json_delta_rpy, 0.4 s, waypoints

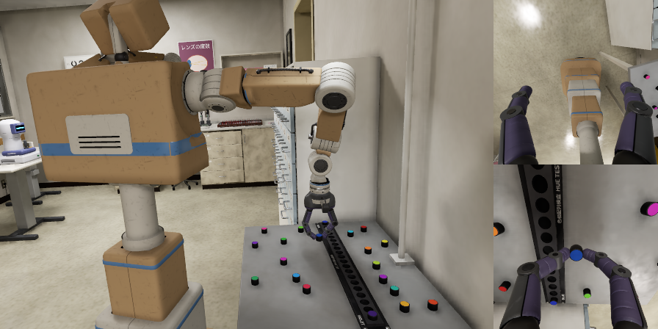R 173 -521 61, 6 2 -100, -26 97 0, 16, tips 0 -15 146, 0 17 146. L 407 47 330, 0 0 -100, 0 -100 0, 126, tips 0 75 146, 0 -74 147. Base. Camera -815 -608 523, 93 29 -22, 29 -96 -6

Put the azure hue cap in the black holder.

{"right": {"position": {"x": 120.4, "y": -7.1, "z": -0.8}, "rotation": {"roll": 0.4, "pitch": -3.1, "yaw": 0.0}, "grip": 0.01, "thumb": {"thumb_x": 0.0, "thumb_y": 10.6, "thumb_z": -4.0}, "index": {"index_x": 0.0, "index_y": -15.9, "index_z": -5.9}}, "left": {"position": {"x": -0.5, "y": 0.4, "z": 0.3}}, "base": {"forward": 0.0, "left": 0.1, "turn_left": 0.0}}
